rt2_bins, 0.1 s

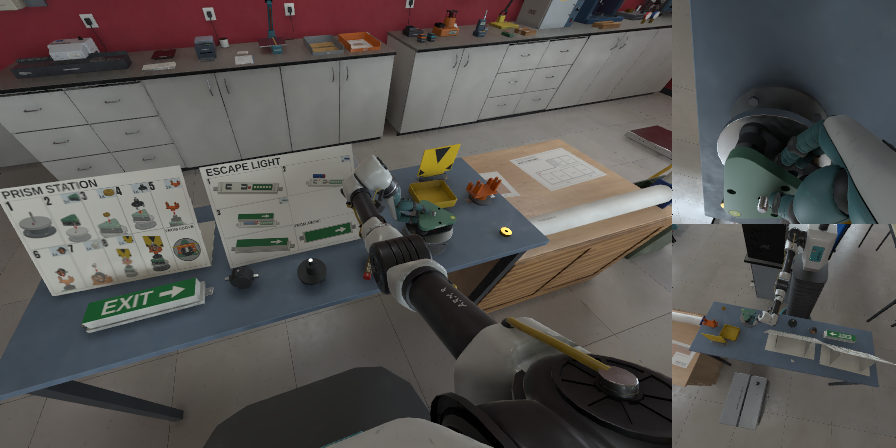R 506 -441 107, -39 -90 -19, 15 14 -98, 6, tips 12 35 124, 24 56 125, 7 57 125, -10 43 56, -22 42 51. Base. Camera 70 -27 673, 63 -20 -75, -30 -96 0

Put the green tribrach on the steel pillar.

0 128 128 127 130 127 128 255 128 128 128 128 128 128 128 128 127 128 128 128 128 128 128 128 128 128
